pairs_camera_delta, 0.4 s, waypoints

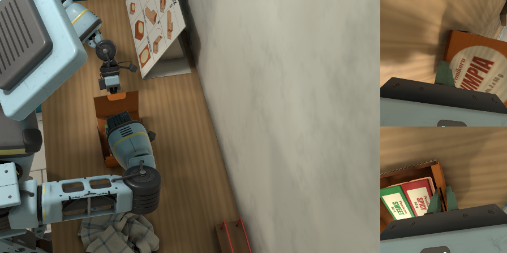R -202 101 1660, 4 51 86, 26 83 -50, 14. L -260 -62 1741, 12 96 24, 21 21 -95, 0. Base. Camera 2281, 7 -54 -84

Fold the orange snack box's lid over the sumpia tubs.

R: position x=-1 y=+5 z=+8 rotation rx=+0.0 ry=-0.2 rz=+0.1 grip=-3 | L: position x=+0 y=+0 z=+0 rotation rx=+0.1 ry=-0.1 rz=+0.0 | base forward=+0 left=+0 turn_left=+0.0
